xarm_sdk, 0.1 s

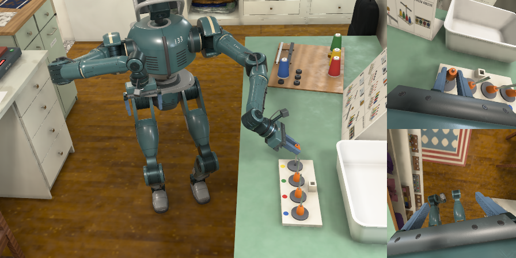R 392 -140 210, 0 0 -100, 0 -100 0, 110. L 675 365 111, 26 73 -64, 94 -34 -1, 24. Base. Camera 1728 -196 1168, -76 14 -63, 23 97 -7
right.set_servo_cartesian([392.0, -139.8, 209.5, -180.0, 0.0, 0.0])
right.set_gripper_position(850)
left.set_servo_cartesian([675.1, 364.9, 110.7, -179.2, -50.5, 69.3])
left.set_gripper_position(183)
base.move(0.0, 0.0, 0.0)

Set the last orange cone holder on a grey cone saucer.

right.set_servo_cartesian([392.1, -139.8, 209.4, -180.0, 0.0, 0.0])
left.set_servo_cartesian([675.2, 363.8, 69.5, -179.2, -50.5, 69.3])
left.set_gripper_position(7)
